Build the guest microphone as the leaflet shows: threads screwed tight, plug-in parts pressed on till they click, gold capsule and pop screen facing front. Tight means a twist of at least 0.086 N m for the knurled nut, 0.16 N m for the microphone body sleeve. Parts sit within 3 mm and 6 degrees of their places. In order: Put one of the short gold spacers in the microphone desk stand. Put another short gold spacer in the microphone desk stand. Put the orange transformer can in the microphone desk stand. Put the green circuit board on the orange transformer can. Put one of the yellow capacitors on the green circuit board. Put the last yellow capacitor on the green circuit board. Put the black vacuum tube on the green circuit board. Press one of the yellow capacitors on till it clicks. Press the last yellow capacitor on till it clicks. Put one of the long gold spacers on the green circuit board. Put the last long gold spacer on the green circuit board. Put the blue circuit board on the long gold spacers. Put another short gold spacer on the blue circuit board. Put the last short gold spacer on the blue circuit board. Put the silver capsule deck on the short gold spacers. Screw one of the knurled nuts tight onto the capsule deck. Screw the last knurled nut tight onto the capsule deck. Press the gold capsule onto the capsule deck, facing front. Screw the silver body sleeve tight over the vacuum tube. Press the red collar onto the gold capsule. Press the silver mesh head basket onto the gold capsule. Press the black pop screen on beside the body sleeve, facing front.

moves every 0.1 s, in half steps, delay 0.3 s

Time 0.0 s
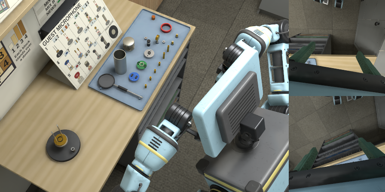C561 R577801429500600500437500422110e630772479 L524802371500600500437500422110e486772310

hold
R500496500 L500496500e496504505
R500488500e488500505 L500486500e488514519
R501476498e483496507 L503476499e485514529
R500464500e484484503 L502464501e488502530
R502454501502500501500e487474500 L500454500502500501500e493492527
R503444499e488468498 L503444499e498484527
R501450498e492468498 L501450498e502474515
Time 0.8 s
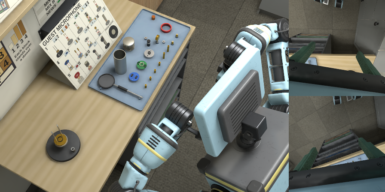C561 R577796429500600500437500422110e628770479 L524796371500600500437500422110e483773315

R500458500e497468497 L500458500e505466504
R500462500e499470497 L500462500e504464499
R501462498e501468498 L503464499499500502500e505462497
R501460498e501464496 L503460499e508458494
R502464501502500501500e503466497 L500462500e506460494
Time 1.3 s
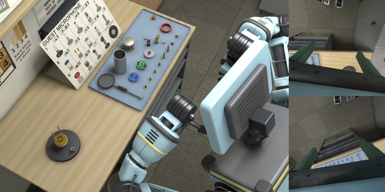C561 R577783429500600501437500422110e626761479 L524783370500600501437500422110e484766318

R502458501e504464495 L500458500e509458492
R501462498e504466495 L500462500502500501500e509462492
R501466498499500502500e504468495 L501466498e506466494
R500460500e508462494 L503460499e511458493
R502454501e509456490 L502454501e514452490
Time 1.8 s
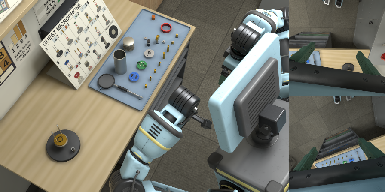C561 R577772428499600501437501422110e626752477 L525773370499600501437500422110e486755316

R502456501e510458488 L500456500e516454488
R500458500e511458487 L500458500e519454487
R498462499e509464484 L499462502e519458487
R497470501499500497500e509472486 L497470501e519466487
R496482505e511482487 L495482503499500497500e519472485
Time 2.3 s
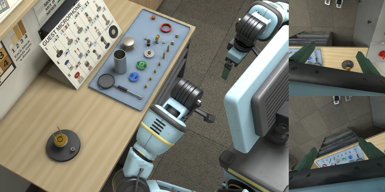C561 R578760428498600501437500422110e629741475 L525761370499600501437500422110e490743313

R496498507499500497500e505496491 L494496505497500497500e514486490
R496504505e499504497 L494504505
R497506501
hold
hold
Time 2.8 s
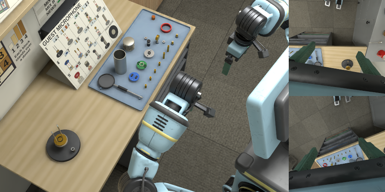C561 R577757429501600500437500422110e631737472 L524757371501600499437500422110e493738311

hold
B501500503
B504500510
B507499520
B511499530
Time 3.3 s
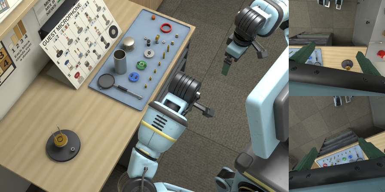C561 R577757429500600500437500422110e630737472 L524757371500600500437500422110e493738311

B514499540
B517498549
B520498557
B523498564
B525499570
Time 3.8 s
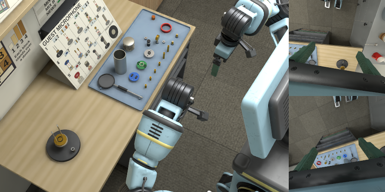C561 R562756428500600500447500415110e609737478 L517757364500600500448500415110e494738300

B527499575
B528498578
B528498579
B528499579
B528499579
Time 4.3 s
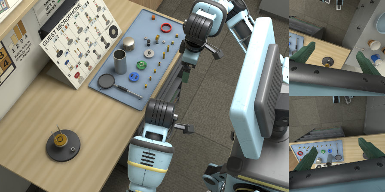C561 R531756420500600500472500404110e564737481 L505757346500600500472500404110e500738279

B528498578
B527498576
B525498570
B523499564
B520499557
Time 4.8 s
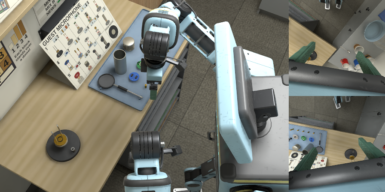C561 R501756403500600500501500400110e515737470 L497757324500600500501500400110e512738258

B517499550
B514498541
B511499531
B508499522
B505499512
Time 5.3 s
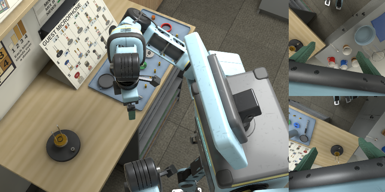C561 R484756385500600500522500402110e484737454 L496757308500600500522500402110e524738247

hold
hold
hold
hold
hold
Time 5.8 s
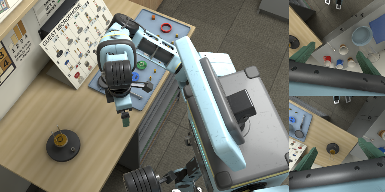C561 R481756381500600500526500403110e477737450 L496757305500600500526500403110e527738244

hold
hold
hold
R491498522499496504500
R479498548497492510500e524500551
R468514576495488515500e547500590
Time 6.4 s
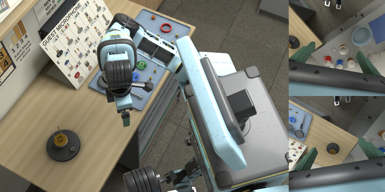C561 R481756381500600500526500403110e477737450 L497757305500600500526500403110e527738245

R459534596495484517500e568508616
R456548606494482519500e575532620
R461552605491482520460e576556610
R471556606491482520460e585572604
R483558606491482520460e600578596
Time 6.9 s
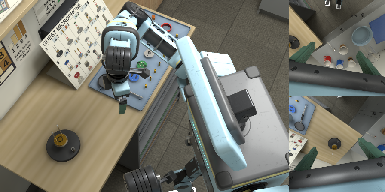C561 R472761399489599496536500407110e491741474 L497757305500600500526500403110e527738245

R502558606490482520460
R522556603490482520460
R540558601490482518460
R552554594490482518473e672576540
R562552589489484515500e677578516
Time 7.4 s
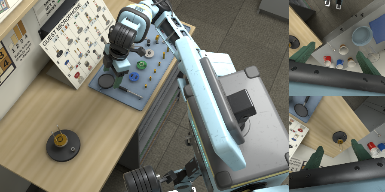C561 R468776427472594483551499414060e521761500 L496757305500600500526500403110e527738244

R570554583489484513500e674580492
R571564575490486512500e663578470
R565576567490488512500e650576451
R556592555491488510500e628570440
R546602546494490506500e603562438
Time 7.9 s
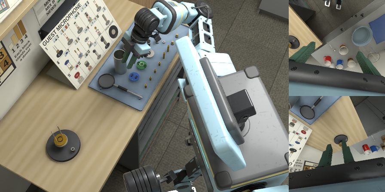C561 R483791452462587468564500423026e567782502 L497757305500600500526500403110e527738245

R537610537496494505500e577548441
R528618530496494505500e570500457
R522622522e556448482
R518618516499498502500e530430503
R511612512e503436518
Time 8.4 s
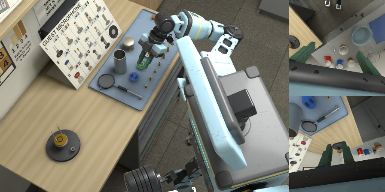C561 R495818465458581458571500429026e594795487 L497757305500600500526500403110e527738244

R506598508e481448528
R505574506e475462526
R503550503e477474520
R502526501e484486512
hold
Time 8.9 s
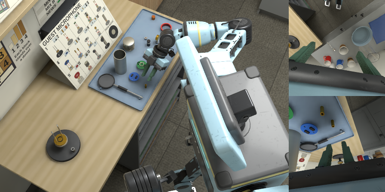C561 R498848468458580456572500431026e595780491 L497757305500600500526500403110e527738245

R500500500
hold
hold
R494514498500498500500e482492511
R490530497e466484521
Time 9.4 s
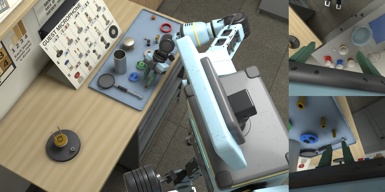C561 R499852469458580457572500430026e593778493 L497757305500600500526500403110e527738245

R492538500e464484522
R496536501502500501500e469488518
R500528500e480496510
R502520501
R500510500
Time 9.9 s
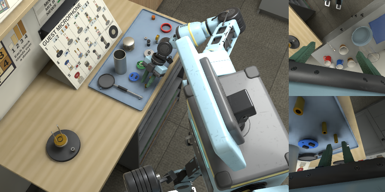C561 R497860468458580456572500431026e586776497 L497757305500600500526500403110e527738245

hold
hold
R500500500500500500474
hold
hold
hold
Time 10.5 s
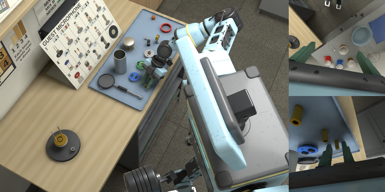C561 R497862468458580457572500431026e585776498 L497757305500600500526500403110e527738245

hold
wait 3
R499474502
R494446498500502500500
R471430485500508500500
R447430469500516500500e472464514
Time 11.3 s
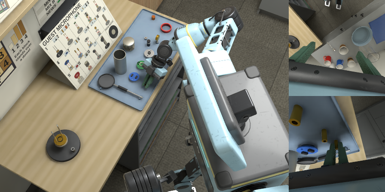C561 R497862468459580456572500431008e585775497 L497757305500600500526500403110e527738245

R430440457500522500500e449474522
R423454453500524500500e443498522
R419462451499524502500e437522520
R416464448499526502500e424532520
R414464446500528500500e408530519
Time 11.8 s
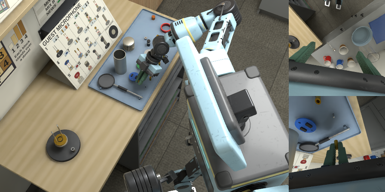C561 R486845461454580462563500423008e577768501 L497757305500600500526500403110e527738245

R407466443500530500500e383528513
R400464437500532500500
R398460432499534502500
R400458431499536502500
R405458428499536502500
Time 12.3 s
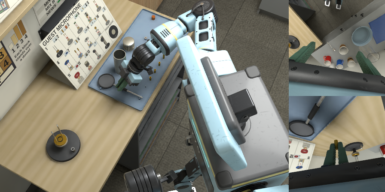C561 R462836445446580475543500410008e548775505 L497757305500600500526500403110e527738245

R408456425500536500500
R410454421500538500500e349444421
R415454419499538502500e362444404
R421454417499540502500e379450393
R426454414500540500500e394458383
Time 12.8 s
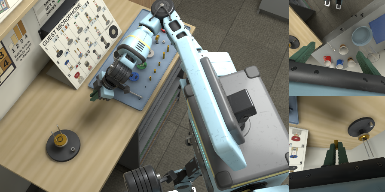C561 R437825426441580494511500401008e504762492 L497757305500600500526500403110e527738245

R428452410499540502500e408462372
R432460409499540502500e422472368
R437472413500538500500e437484369
R446484426500534500500
R462504448499524502500
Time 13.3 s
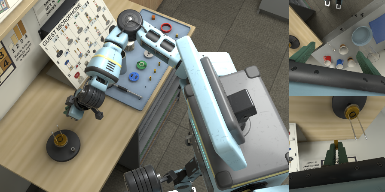C561 R416813402442580516473500404008e477751459 L497757305500600500526500403110e527738245

R479524473499512502500
R490520491
hold
R500500500500500500500
hold
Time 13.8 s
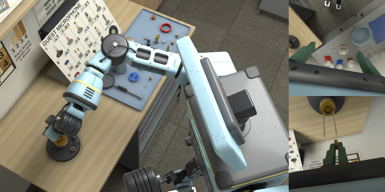C561 R405813387447580529452500412008e470753439 L497757304500600500526500403110e527738245

hold
R502502501
R503504499
R503510499
R501514498
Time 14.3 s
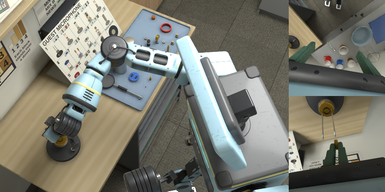C561 R405813387447580529452500412008e470753439 L497757305500600500526500403110e527738245

R500516500
R500516500
R500528500
R500542500
R500556500e496522492
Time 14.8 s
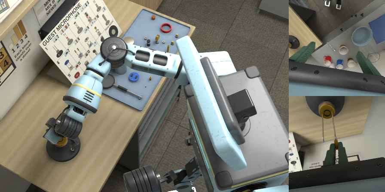C561 R406816387447580529452500412008e469755439 L497757305500600500526500403110e527738245

R497562501e495524490
R497564501e495530490
R500566500e497536491
R500564500e497534489
R500560500
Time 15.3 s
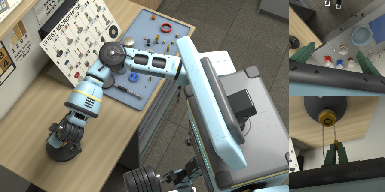C561 R406830387447580529452500412008e468762436 L497757305500600500526500403110e527738244

R499544502
R499524502
R499510502
R500504500
hold
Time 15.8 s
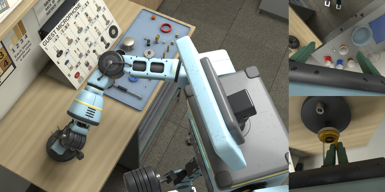C561 R406844387447580529452500412008e468769434 L497757305500600500526500403110e527738245

hold
R500500500502500501510
R500500500502500501509
hold
hold
hold
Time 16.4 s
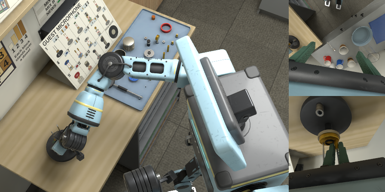C561 R406845387447580529452500412018e468769434 L497757305500600500526500403110e527738245

hold
R516476490
R533450481
R544430474e502456507
R553430479499502497500e503454509
R564454518493514489500e509468538
R573486563485526481500e519486573
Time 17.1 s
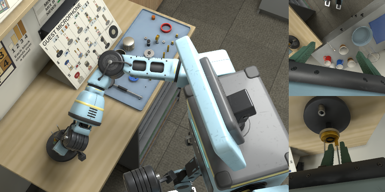C561 R410838384447580529452500412017e468764435 L497757305500600500526500403110e527738245

R581504590481534475500e529498595
R587510597479538474500e538504604
R591516598477538474500e549510610
R589516595476538476509e561514613
R588516595475538480500e575516614
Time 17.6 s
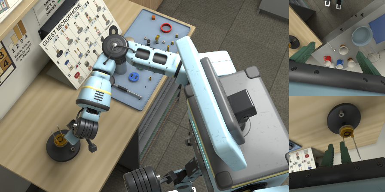C561 R429830397465589529436499423017e474760455 L497757305500600500526500403110e527738245

R588518595472536481500e590518612
R586516592472536483500
R588518593472536483500
R587518590469536486500
R587518590470536488500
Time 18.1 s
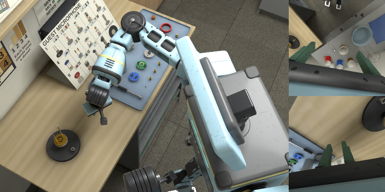C561 R452834423491599514414499449026e496764485 L497757305500600500526500403110e527738244

R585518590469534490500
R584518587469534492500
R582520587470534495500e663518522
R580522586471534497500e660520504
R580526584471534499500e652520489
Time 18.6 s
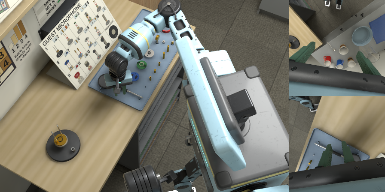C561 R475839448502599486402500481026e537770504 L497757305500600500526500403110e527738244

R580530584470532501500e636516476
R571532575472530502500e610516472
R561536565479526502500e582520471
R539532544486518504500
R524532524491510501500
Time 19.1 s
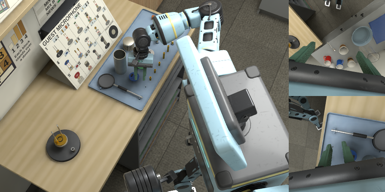C561 R496845471495591460401500512026e575775501 L497757305500600500526500403110e527738244

R512520510
hold
R499500502
R499500502500500500500
R500500500
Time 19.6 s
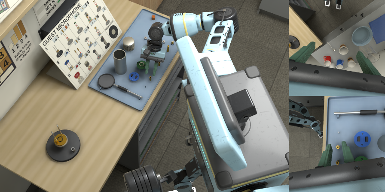C561 R504852479488587451403500524026e582778498 L497757305500600500526500403110e527738245

R500502500
R500516500
R501532498
R501540498
R500540500
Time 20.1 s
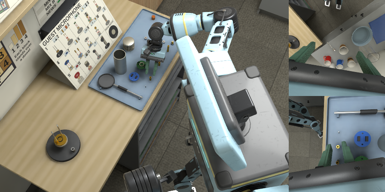C561 R504853480488587451403500524026e582778499 L497757305500600500526500403110e527738245

R502532501
R500520500e501512498
R500510500
hold
hold
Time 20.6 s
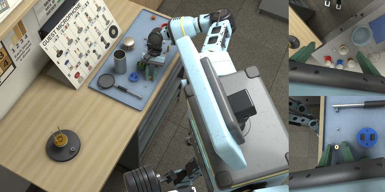C561 R504862480488587451403500524026e579781499 L497757305500600500526500403110e527738245

R500498500500500500474
hold
hold
hold
hold
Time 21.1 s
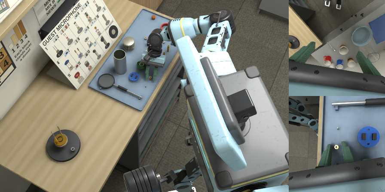C561 R504863480488587451403500524011e580781499 L497757305500600500526500403110e527738245

hold
R500474500
R495448496
R476434478
R449432457e476488511
R429436440500500500500e450494518
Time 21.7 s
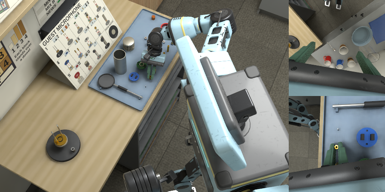C561 R503857479488587452403500524008e581779499 L497757305500600500526500403110e527738245

R415442429e430494522
R411448422e415492524
R413452422e406492519
R411452422e397486514
R411456424e391486506
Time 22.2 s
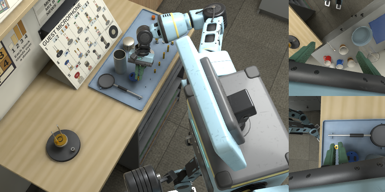C561 R485841462489587452403501524008e566776504 L497757305501600500526500403110e527738245

R409456423
R410458421
R408452419
R410458419
R410462421e390466463
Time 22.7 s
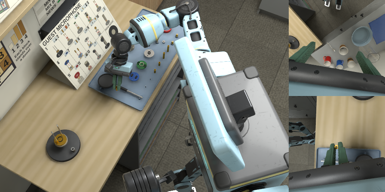C561 R461829441489587451403501524008e536771504 L497757305500600500526500403110e526738245

R410462421
R408460421501500503500
R412468420
R408466419
R410470421e416476421
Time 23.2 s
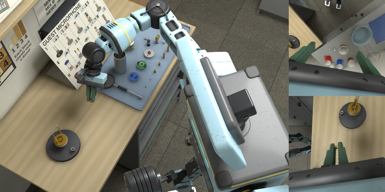C561 R437818418489587451403501523008e505762492 L497757305500600500526500403110e527738245

R416478427e427478420
R426488435e438486424
R447504454
R467514473
R484514491
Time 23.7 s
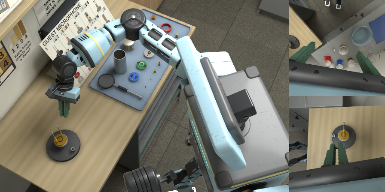C561 R415812397489587452403501523008e483757470 L496757305500600500526500403110e527738245

hold
hold
hold
R502502501
R503504499
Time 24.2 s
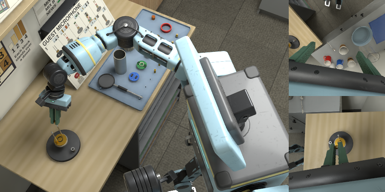C561 R410814394488587451403500524008e479758466 L497757305500600500526500403110e527738245

R502510501
R500516500
R500522500
R500528500
R500546500
R499564502
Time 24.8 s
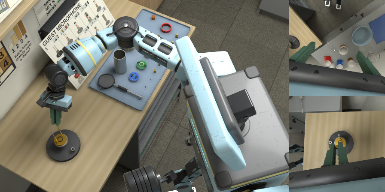C561 R411816393488587451403500524008e479759466 L497757305500600500526500403110e527738245

R500572500
R500572500e495526490
R500570500
R500564500
R502552501
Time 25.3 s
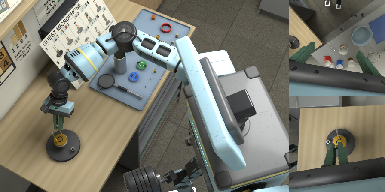C561 R411832393489587451403501524008e478767464 L497757305500600500526500403110e527738245

R499530502
R500514500
R500504500
hold
hold
